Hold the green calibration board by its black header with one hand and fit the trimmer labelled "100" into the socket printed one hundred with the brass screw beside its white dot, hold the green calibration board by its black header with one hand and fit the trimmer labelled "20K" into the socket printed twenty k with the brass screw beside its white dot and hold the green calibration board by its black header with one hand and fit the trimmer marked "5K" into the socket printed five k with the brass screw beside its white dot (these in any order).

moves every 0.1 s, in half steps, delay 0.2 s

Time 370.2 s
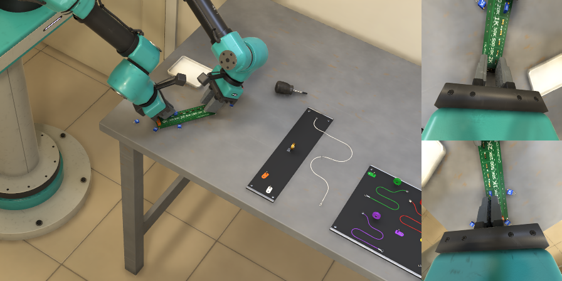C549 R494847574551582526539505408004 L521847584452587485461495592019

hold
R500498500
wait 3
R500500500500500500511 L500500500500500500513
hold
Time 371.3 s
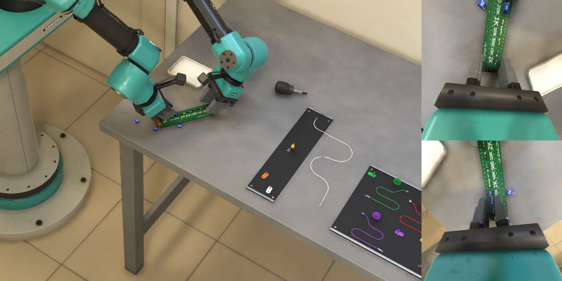C549 R494847574551582526539505408015 L521847584452586485461495592032

R500480500 L500482500
R498458498 L500460502
R490440494 L504440509
R484432485 L507430521
R474432475 L510430535
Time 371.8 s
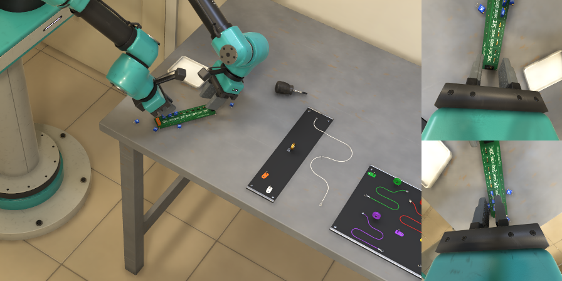C549 R493837573551582526539504408015 L522837585452586485461495592032

R466438469 L514438544
R466448469 L514450544
R471460474 L512458536
R480470482 L508468527
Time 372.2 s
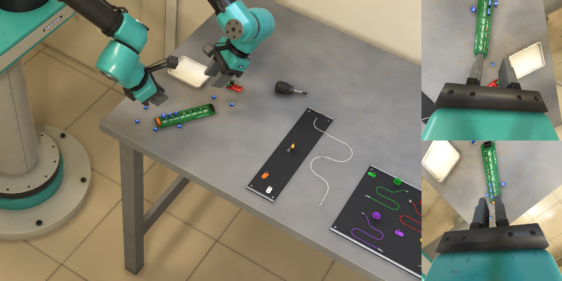C549 R486824567552582526539505408015 L524825594452586484461495592032

R487480489 L506480517
R494490493 L504490509
hold
hold
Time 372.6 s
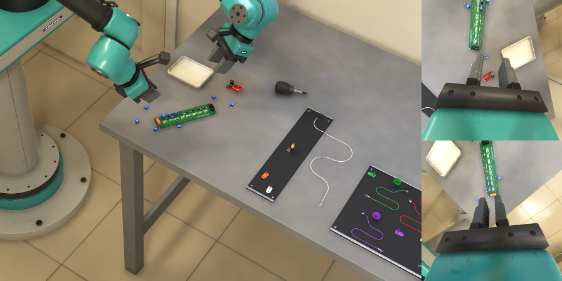C549 R484820565551582526539505408015 L525821597452586485461495592032

hold
hold
hold
hold
